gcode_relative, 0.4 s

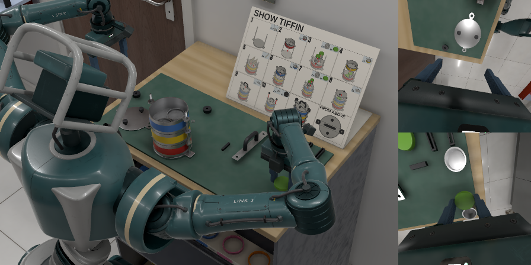R 417 -298 67, 1 0 -100, -1 -100 0, 43. L 412 307 198, 0 0 -100, -100 2 0, 100. Base. Camera -457 -809 1177, 55 49 -68, 63 -77 -6

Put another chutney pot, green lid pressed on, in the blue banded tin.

T1 G91 G1 X-62.9 Y-0.3 Z12.3 A0.0 B0.0 C0.0 S32.1
